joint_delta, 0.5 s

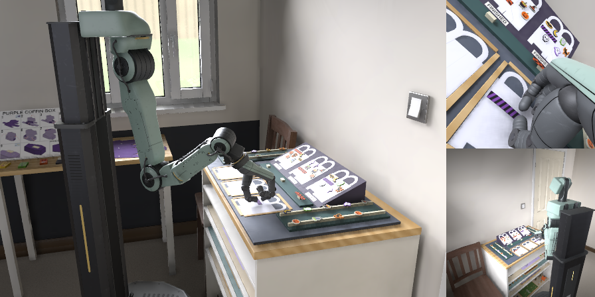R joints 28 5 123 23 -96 -41, 521 -139 19, 4 -11 -99, 94 34 0, 1, tips 22 42 129, 24 71 131, 8 53 90, -13 49 79. Torso joints 601. Base. Camera 495 -1429 619, -7 95 -30, 100 7 -2

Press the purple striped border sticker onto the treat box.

R475478505526488554499t500506500i501492500m500500500r500500500 B500500500
